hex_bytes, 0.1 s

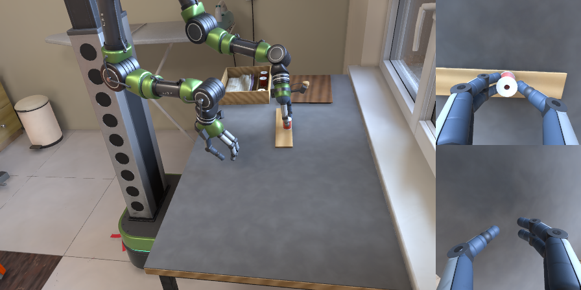R -42 667 940, 40 92 -7, 82 -39 -42, 30, tips 0 -24 145, 12 23 147, -12 23 147. L 188 684 1161, 13 99 -3, -19 0 -98, 24, tips 0 20 145, 12 -21 146, -12 -21 146. Base. Camera 729, -6 55 83, 99 11 0

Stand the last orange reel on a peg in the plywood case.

800800800800800800C28800800800800800800800800800811804772800800800ED4800800800800800800800800800800800800
